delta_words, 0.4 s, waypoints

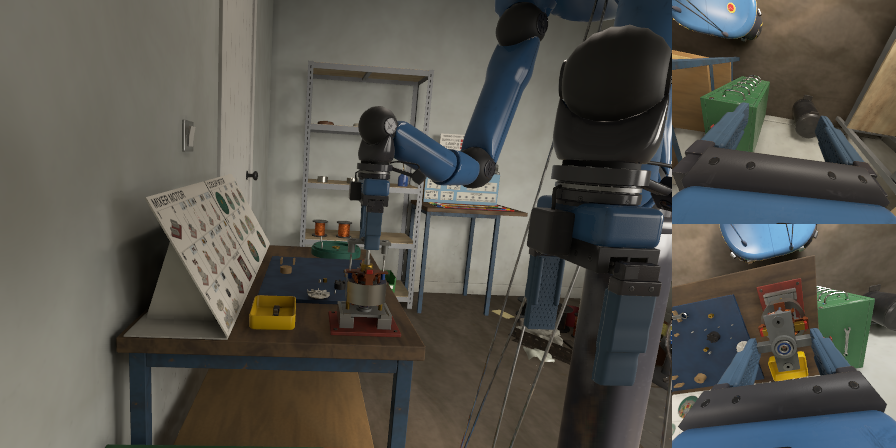R 77 167 840, 0 100 0, 6 0 -100, 71. L 219 149 354, 0 100 0, 7 0 -100, 94. Base. Camera 350, 1 16 99, 100 -6 0

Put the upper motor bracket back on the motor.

R down 7 away 1 tipaway 0 close 9 L left 1 B500500500
